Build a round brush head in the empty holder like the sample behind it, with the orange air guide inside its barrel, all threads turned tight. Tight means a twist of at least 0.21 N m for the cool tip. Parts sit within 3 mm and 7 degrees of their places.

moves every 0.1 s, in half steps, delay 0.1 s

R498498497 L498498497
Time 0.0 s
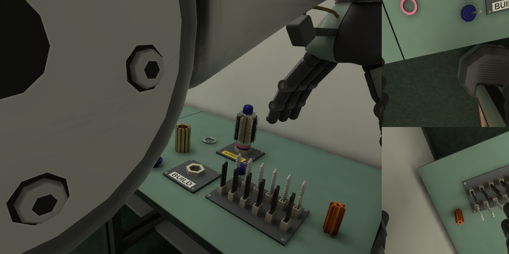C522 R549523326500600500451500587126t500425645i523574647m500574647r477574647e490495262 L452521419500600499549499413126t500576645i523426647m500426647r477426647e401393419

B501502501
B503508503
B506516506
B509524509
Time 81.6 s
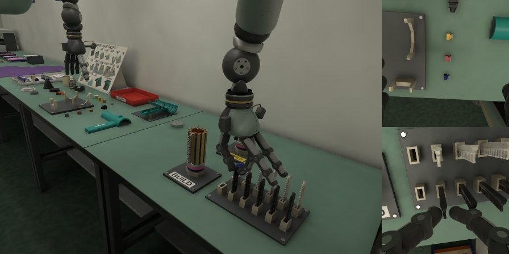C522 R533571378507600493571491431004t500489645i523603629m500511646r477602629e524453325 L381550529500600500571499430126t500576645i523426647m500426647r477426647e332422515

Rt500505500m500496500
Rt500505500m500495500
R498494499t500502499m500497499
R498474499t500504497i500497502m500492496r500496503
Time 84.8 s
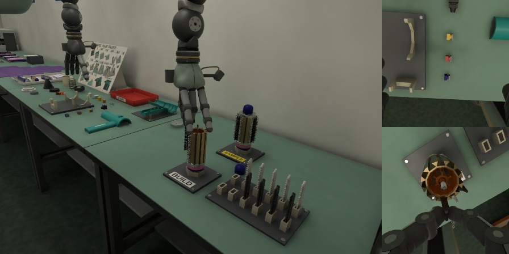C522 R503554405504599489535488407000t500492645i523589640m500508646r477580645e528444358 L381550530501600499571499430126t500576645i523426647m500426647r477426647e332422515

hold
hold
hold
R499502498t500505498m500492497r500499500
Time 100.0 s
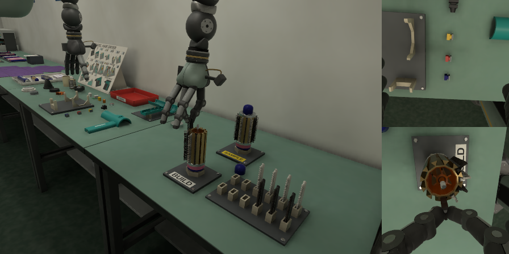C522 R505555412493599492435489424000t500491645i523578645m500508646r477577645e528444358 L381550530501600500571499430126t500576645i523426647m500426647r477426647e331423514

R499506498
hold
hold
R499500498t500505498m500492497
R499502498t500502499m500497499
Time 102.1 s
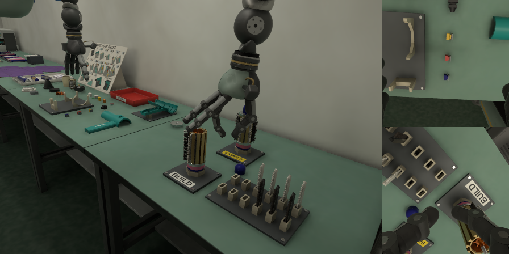C522 R533552382490599500401490498014t500483645i523600631m500515647r477602629e521446317 L381550529501600500571499430126t500576645i523426647m500426647r477426647e331423514

R587518403498564499500
R580522409498562499500
R572530417499562498500
R556536434499558498500
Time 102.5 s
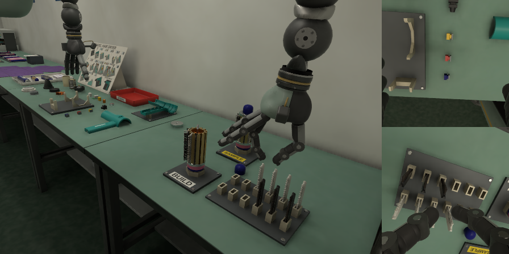C522 R553558360491600505414490550014t500483645i523600631m500515647r477603629e516450308 L381550529500600500571499430126t500576645i523426647m500426647r477426647e331423514

R531538462499546498500
R513532486499532498500
R501516498
R498504501499504498500
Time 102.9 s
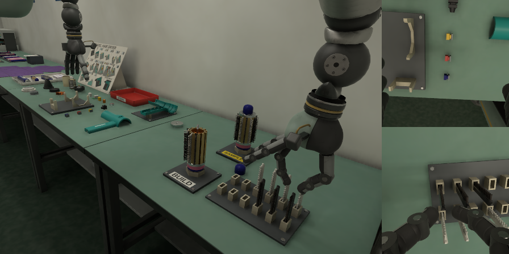C522 R558565355493600507429490569014t500483645i523600631m500515647r477603629e516452308 L381550529500600500571499430126t500576645i523426647m500426647r477426647e331423514

hold
hold
hold
hold
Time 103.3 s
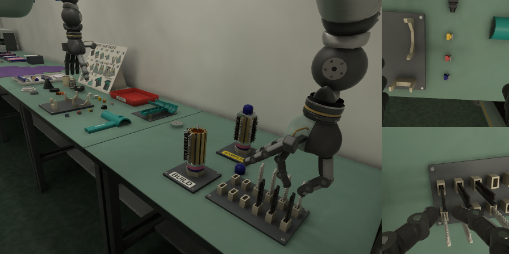C522 R558565355494600506429491570014t500483645i523600631m500515647r477603629e516452308 L381550529500600500571499430126t500576645i523426647m500426647r477426647e331423514

R498496501
R496496501
hold
hold
hold
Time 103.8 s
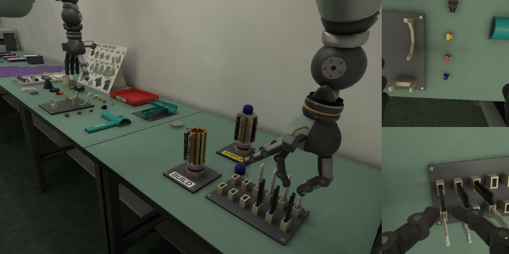C522 R557565355494600506429491570014t500483645i523600631m500515647r477603629e516452308 L381550529500600500571499430126t500576645i523426647m500426647r477426647e331423514

R499512498t500503500i500502498m500496500
R500526500501498502500t500505500m500494500
R498530501t500505500
R500526500t500505500i500503497m500494500
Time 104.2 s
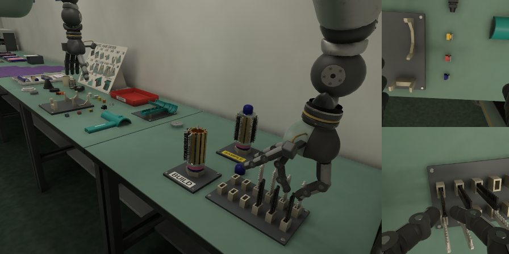C522 R558569355493600506428490569006t500487645i523599632m500510647r477603629e518453311 L381550529500600500571499430126t500576645i523426647m500426647r477426647e331423514

R498514501t500505500m500494500
Rt500505500
Rt500502499m500497498
Rt500504498i500502498m500492496r500497502
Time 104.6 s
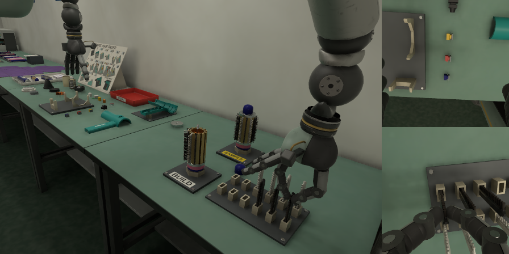C522 R557571355493600506428490569000t500490646i523599632m500508648r477603629e518453312 L381550529500600500571499430126t500576645i523426647m500426647r477426647e331423514

R499494498t500506497i500498502m500488494r500494505
R499476498t500506497i500495504r500494505
R498450501502496499500t500507497i500494505r500494505
R498426501500480500500i500494505r500494505
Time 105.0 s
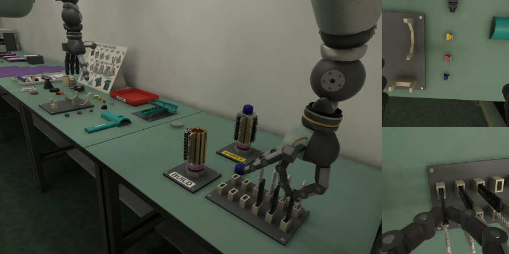C522 R558564355493599507426490567000t500490645i523594636m500507647r477596635e517452309 L381550529500600500571499430126t500576645i523426647m500426647r477426647e331423514

R495408504500460500500i500495504r500493505
R484394517500440500500r500493504
R471390531500424500500r500493504
R451408555500416500500i500499501r500493504
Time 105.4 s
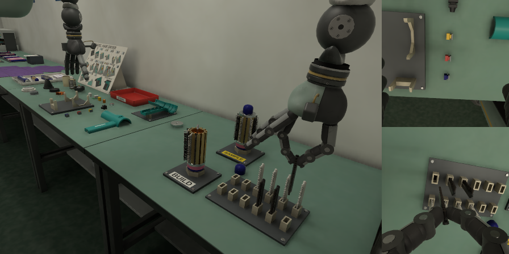C522 R554543360491600503404491526000t500490645i523590640m500507647r477588640e514448305 L381550529500600500571499430126t500576645i523426647m500426647r477426647e331423515

R434434575498416501500r500493504
R420460591498418501500r500493504e528474548
R414484595501426502500r500493503
R413494597501432502500
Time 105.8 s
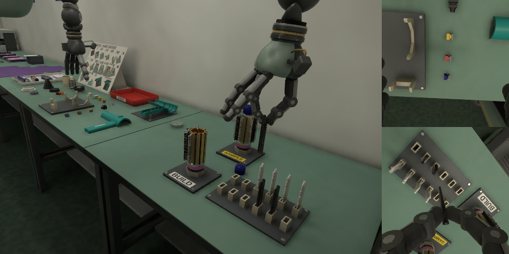C522 R539535377491600498404491474000t500490645i523588641m500507647r477581644e519444313 L381550530500600500571499430126t500576645i523426647m500426647r477426647e331423515

R411500596501434502500e535470588
R416500592501438502500e532466593
R425498581501444502500e525474590
R442498560501458502500e516484572
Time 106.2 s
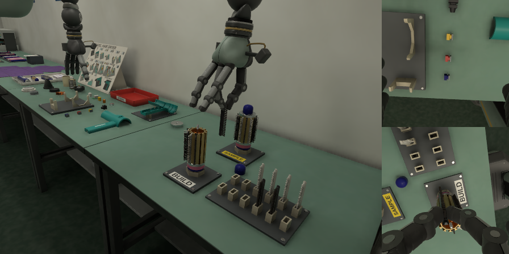C522 R521536396493600493426490434000t500490645i523588641m500507647r477578645e526438333 L381550530500600500571499430126t500576645i523426647m500426647r477426647e331423514

R461498540502472501500
R480498518502486501500
hold
hold
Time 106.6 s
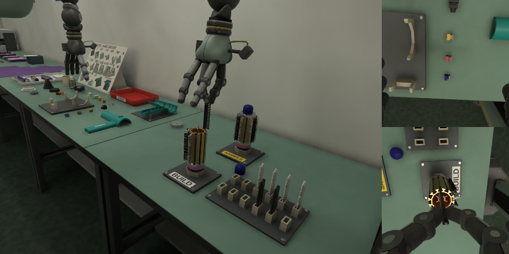C522 R516535402493600493435490424000t500490645i523588641m500507647r477578645e527437339 L381550530501600500571499430126t500576645i523426647m500426647r477426647e331423514

R499500498
hold
R500506500498500499500
R500514500496500499500
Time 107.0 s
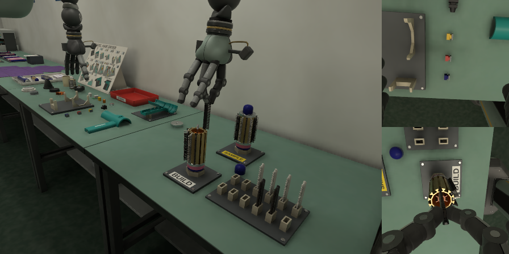C522 R516536402493599492435490425000t500490645i523588641m500507647r477578645e527437340 L381550530501600500571499430126t500576645i523426647m500426647r477426647e331423514

R499520498
R499522498499500498500
R499528496
R499536496
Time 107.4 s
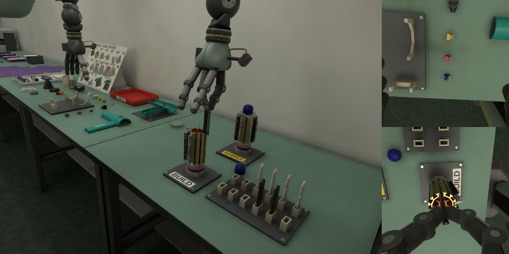C522 R516541402494599491435489425000t500490645i523588641m500507647r477578645e527439342 L381550530501600500571499430126t500576645i523426647m500426647r477426647e331423514

R499548498
R499556498
R499552498
R499542498
